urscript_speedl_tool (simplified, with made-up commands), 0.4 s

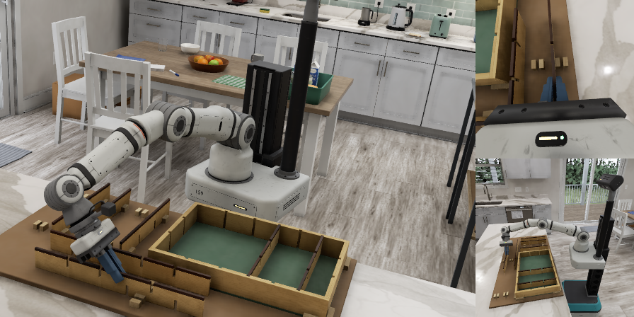R -187 774 1140, 61 77 -21, -33 0 -95, 6. Base. Camera 835, 4 38 93, 99 -11 0

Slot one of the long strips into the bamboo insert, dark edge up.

speedl(in_tool([0.023, 0.000, -0.028, 0.00, 0.00, 0.00]), a=5)
rq_move(254)
set_base([0.000, 0.000, 0.000])
